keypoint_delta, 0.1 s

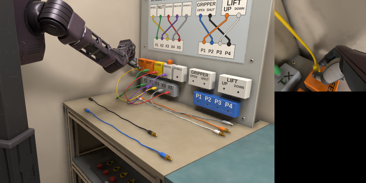R 7 259 1407, 70 64 32, -54 18 82, 2, tips 14 29 104, 14 49 105, 5 37 53, -9 36 47, -18 35 43. Base. Camera 408, 0 28 96, 100 -1 0

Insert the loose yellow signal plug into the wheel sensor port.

R510499503499501502504499495t502526488i504473486m500500500r500500500l500500500 B500500500
